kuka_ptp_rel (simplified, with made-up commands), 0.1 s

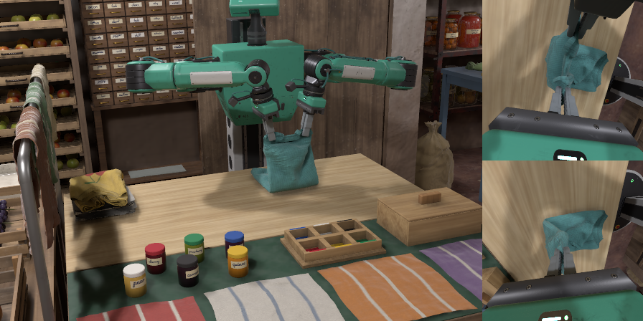R joints 103 36 -94 103 -72 82 -30, 557 -100 959, -5 20 -98, -99 -10 3, 6. L joints 92 26 -80 101 98 -89 -9, 550 16 959, -2 -21 -98, -100 -9 4, 6. Torso joints 521. Base. Camera 2206 -581 1462, -92 21 -32, 24 97 -4

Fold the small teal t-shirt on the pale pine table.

R: PTP_REL {A1 -0.09, A2 0.93, A3 -0.41, A4 2.46, A5 -0.49, A6 -0.88, A7 1.36}
R: GRIP(5.8)
L: PTP_REL {A1 -0.39, A2 0.14, A3 -0.23, A4 1.89, A5 -0.37, A6 0.29, A7 1.64}
L: GRIP(4.4)
